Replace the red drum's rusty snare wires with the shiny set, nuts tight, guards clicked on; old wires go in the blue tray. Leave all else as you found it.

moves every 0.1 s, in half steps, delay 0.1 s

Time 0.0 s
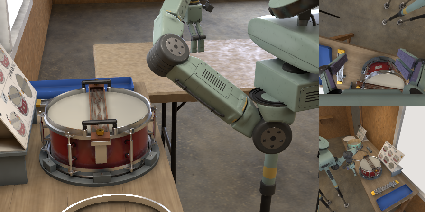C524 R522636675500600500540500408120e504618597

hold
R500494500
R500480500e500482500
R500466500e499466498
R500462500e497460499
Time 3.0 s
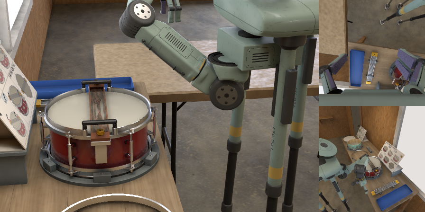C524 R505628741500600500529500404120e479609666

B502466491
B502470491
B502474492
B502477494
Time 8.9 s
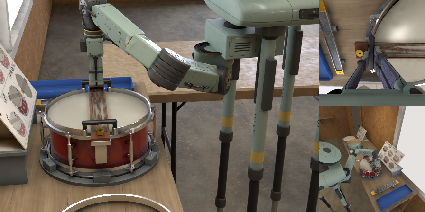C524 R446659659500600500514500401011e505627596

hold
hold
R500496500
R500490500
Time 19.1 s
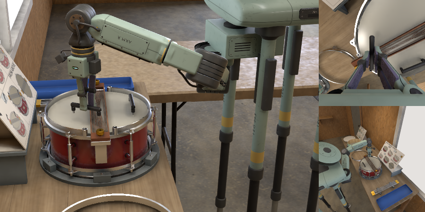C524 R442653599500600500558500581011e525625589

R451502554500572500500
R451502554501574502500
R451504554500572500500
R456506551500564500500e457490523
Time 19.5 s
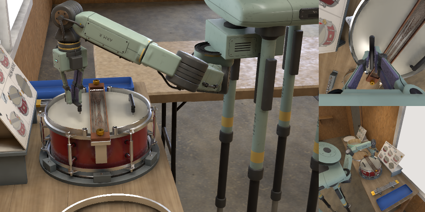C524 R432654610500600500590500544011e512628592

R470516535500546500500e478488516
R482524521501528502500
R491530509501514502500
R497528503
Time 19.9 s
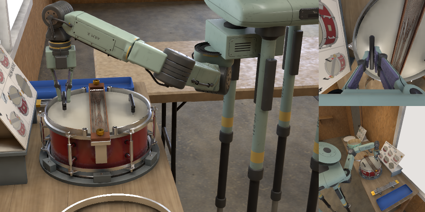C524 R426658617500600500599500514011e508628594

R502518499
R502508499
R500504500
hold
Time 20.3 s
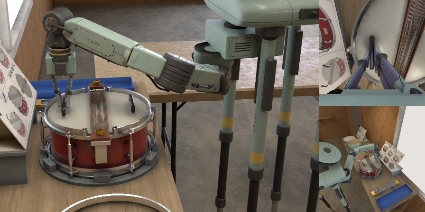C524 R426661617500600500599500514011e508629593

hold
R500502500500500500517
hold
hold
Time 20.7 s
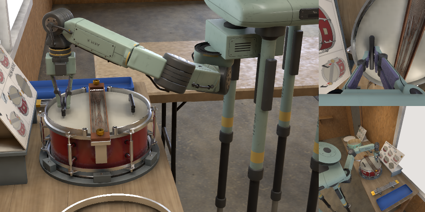C524 R426661617500600500599500514021e508629593

hold
hold
hold
R500494500
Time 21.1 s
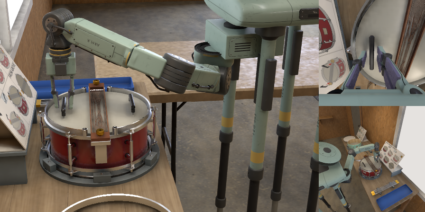C524 R426661617500600500599500514028e508629593

R500482500
R504470494500502500504
R513464481500506500500
R529468461500514500500
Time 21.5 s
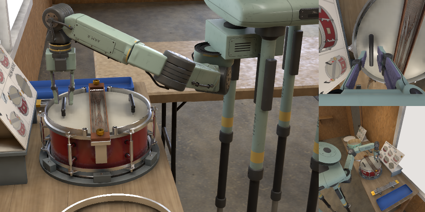C524 R427656615500600500599500512032e509627594

R545484439500522500500
R555498425499526498500e563498479
R560502419499528498500e572490482
R563500418500530500500e570500481
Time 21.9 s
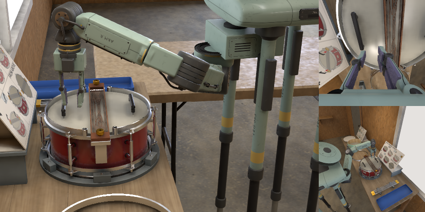C524 R439654600500600500600500493032e522626590

R563502418500530500500e561510482
R561504418499530498500e563494492
R558502422499528498500e558492496
R551506432500524500500e546506493
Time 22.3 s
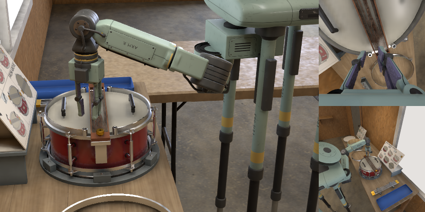C524 R454654580500600500595500468032e536626587

R536518450500518500500
R522526470499510498500
R509532489499504498500
R501530497
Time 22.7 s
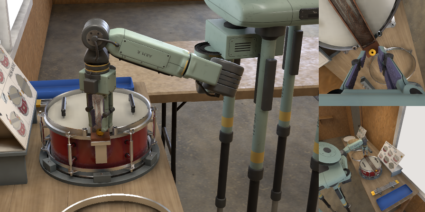C524 R458660574500600500592500462032e542630585

R500522500e506500500
R500514500e508492504
hold
hold
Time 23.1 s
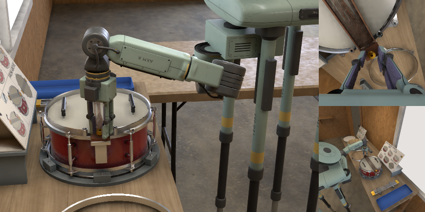C524 R458663574500600500592500462032e543630586

hold
R500500500500500500480
hold
hold
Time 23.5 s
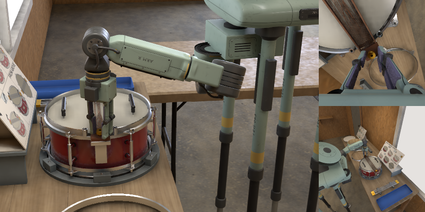C524 R458663574500600500592500462024e543630586

hold
hold
hold
hold
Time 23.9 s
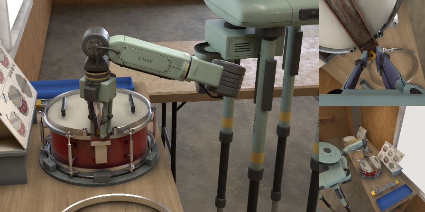C524 R458663574500600500592500462020e543630586

hold
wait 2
R502498499500456500500
R502498499500410500500
R502498499500396500500
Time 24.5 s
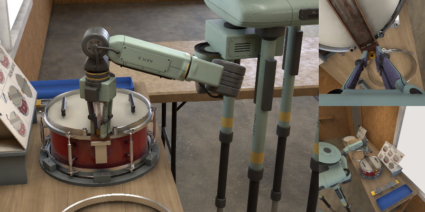C524 R458663574500600500599500483020e543628586

R500500500500392500500
R500500500500394500500e504486505
R500500500500394500500e503496501
R500500500500394500500
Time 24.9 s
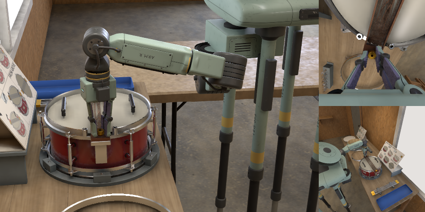C524 R458663574500600500574500567020e544625588

R500500500500394500500e500500500
R500500500500394500500e499502498
R500500500500396500500e499504498
R500500500500394500500e497504499
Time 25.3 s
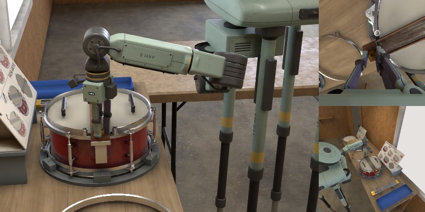C524 R458663574500600500502500600020e544625588

R498500501500396500500e501498502
R498500501500396500500e497502499
R498500501500396500500
R497500499500396500500e498498501
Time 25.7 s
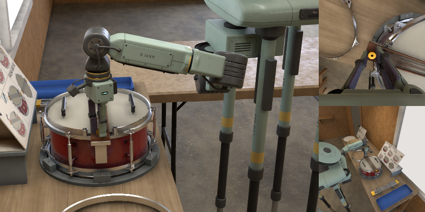C524 R458663574500600500438500578020e544624588

R497500499500394500500e497504499
R497500499500396500500e498498501
R497500499500394500500e499504498
R499500498500392500500
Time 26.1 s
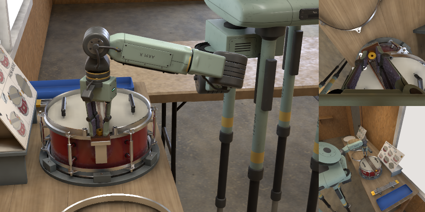C524 R458663574500600500401500510020e544625588

R499500498500392500500e499506498
R499500498500394500500
R499500498500394500500e501494502
R499500498500396500500e498498501
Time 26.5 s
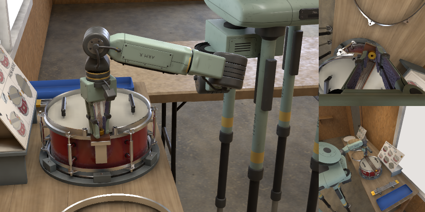C524 R458663574500600500431500428020e544624588

R499500498500400500510e498500501
R499500498500438500507
hold
hold
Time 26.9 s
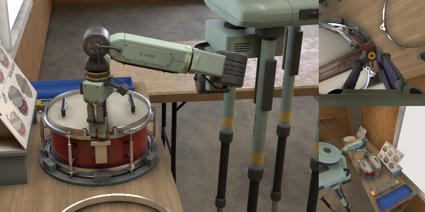C524 R458663574500600500472500404027e544624588

R500500500500508500500
R500500500500546500500
R500500500500586500500
R500500500500602500500
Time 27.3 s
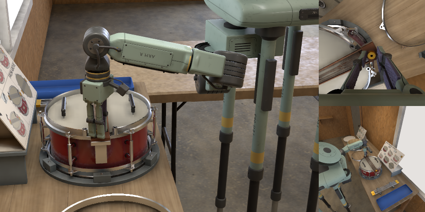C524 R458663574500600500441500419027e544626587

R500500500500606500500
R500502500498608501500
R500502500498606501500e496512495
R500500500499608498500e496500499
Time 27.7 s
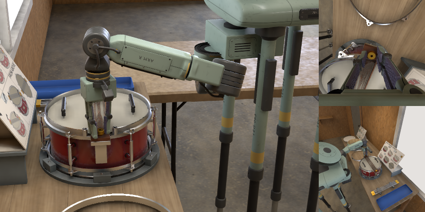C524 R458663574499600500403499476027e543630585

R500498500499606498500
R500500500500608500500e503496501
R500502500500608500500
R500500500500606500500e500502500
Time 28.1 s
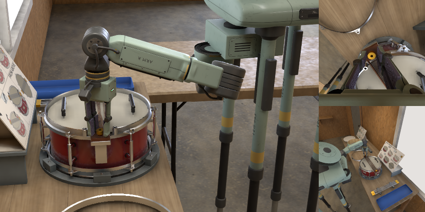C524 R458663574500600500416500555027e543630585

R500500500500606500500e503492503
R500500500500608500500
R500498500500608500500e497508497
R500500500500606500500e503496501
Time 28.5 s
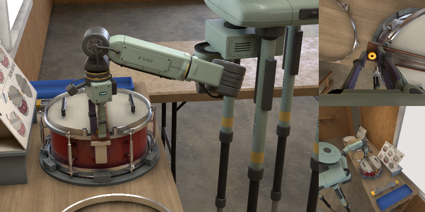C524 R458663574500600500483500598027e542631585

R500500500500606500500
R500500500500606500500e503498501
R500502500500608500500e503492503
R500500500500606500500
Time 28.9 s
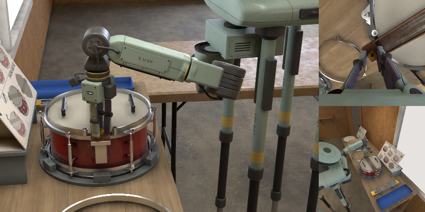C524 R458663574500600500560500580027e543630585

R500498500500604500500e497504499
R500500500500608500500e501496502
R500500500500608500500
R500500500500606500500e503496501
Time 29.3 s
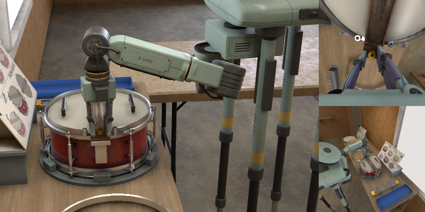C524 R458663574500600500599500512027e543631585

R500502500500608500500
R500500500500608500500e497506497
R500500500500606500500e501494502
R500500500500606500500e501496502
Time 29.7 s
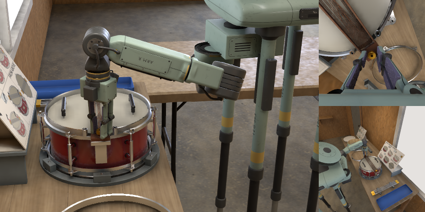C524 R458663574500600500576500435027e543630585

R500500500500596500500
R500500500500562500500
R500500500500522500500
hold
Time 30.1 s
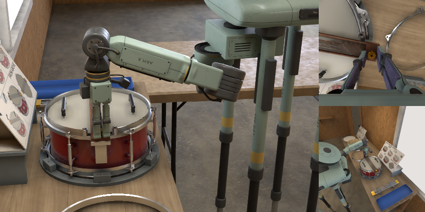C524 R458663574500600500529500404027e542632585

R500500500500500500486
hold
hold
hold
